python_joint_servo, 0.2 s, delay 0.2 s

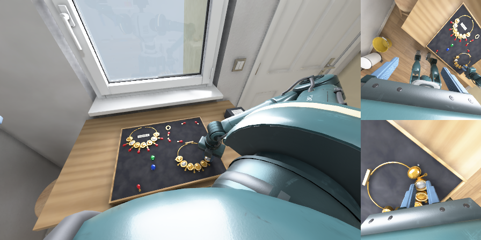R joints 55 87 -101 128 -125 57 121, 241 -354 842, 1 -1 -100, -93 -37 0, 27. L joints 136 37 -104 101 -52 98 -119, 387 152 1276, 0 0 -100, 0 -100 0, 110. Torso joints 472. Base. Head -39 44. Camera 90 -50 1404, 56 -46 -69, -63 -77 0
right.servo_j([0.954, 1.514, -1.761, 2.240, -2.181, 0.999, 2.113])
right.gripper.move(0.027)
left.servo_j([2.371, 0.653, -1.817, 1.756, -0.912, 1.714, -2.069])
left.gripper.move(0.110)
torso.move(0.472)
base.move(0.000, 0.000, 0.000)
head.move(-0.687, 0.767)

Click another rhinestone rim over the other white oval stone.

right.servo_j([0.958, 1.528, -1.748, 2.257, -2.164, 1.013, 2.104])
left.servo_j([2.372, 0.651, -1.815, 1.750, -0.910, 1.719, -2.070])
torso.move(0.470)
head.move(-0.685, 0.766)
